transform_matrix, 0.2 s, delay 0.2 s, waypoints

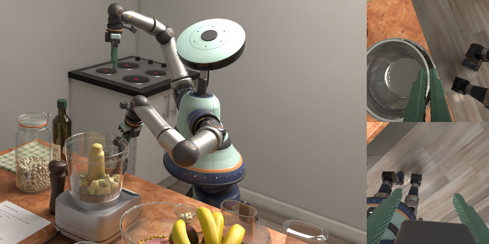R 382 -232 1310, 0 0 -100, 0 -100 0, 80. L 377 149 1079, 20 -36 -91, -86 -50 1, 5. Camera 601 1964 1901, -23 -91 -36, -97 21 8
right matrix: 1.000 0.000 0.000 0.382 0.000 -1.000 0.000 -0.232 0.000 0.000 -1.000 1.310; gripper: 0.080
left matrix: 0.460 -0.864 0.203 0.377 -0.784 -0.503 -0.365 0.149 0.417 0.008 -0.909 1.079; gripper: 0.005

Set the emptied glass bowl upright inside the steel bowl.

left matrix: 0.472 -0.864 0.174 0.377 -0.777 -0.501 -0.381 0.149 0.416 0.045 -0.908 1.059; gripper: 0.000
